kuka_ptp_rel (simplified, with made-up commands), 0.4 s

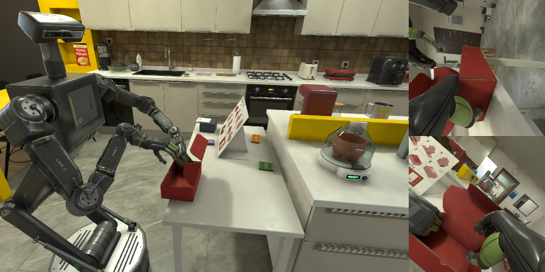R joints 36 17 -67 124 -16 -94 62, 438 -1 893, 43 3 -90, 90 8 43, 45, tips 15 17 124, 21 77 125, 4 77 125, -12 77 121, -27 80 109. L joints 42 49 -72 91 -58 20 58, 504 119 764, 67 -27 -69, 20 96 -19, 4, tips 10 -33 123, 19 -51 124, 3 -53 125, -13 -54 122, -27 -57 109. Torso joints 394. Base. Camera 630 -802 1394, -5 90 -43, 100 7 2

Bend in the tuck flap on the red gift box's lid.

R: PTP_REL {A1 2.23, A2 -1.40, A3 7.51, A4 -7.82, A5 20.07, A6 -0.25, A7 -7.46}
R: GRIP(45.3)
L: GRIP(0.0)
